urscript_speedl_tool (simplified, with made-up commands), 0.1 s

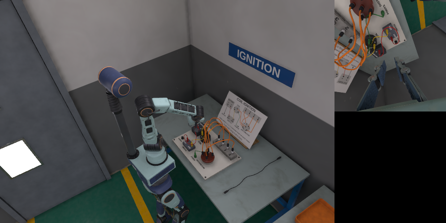R 23 1161 1201, -12 84 53, -97 0 -23, 27. Base. Camera 1518, -9 65 76, 99 14 0

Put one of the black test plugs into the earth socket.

speedl(in_tool([0.212, -0.059, -0.071, 0.32, 0.81, 0.61]), a=5)
rq_move(202)
set_base([0.000, 0.000, 0.00])
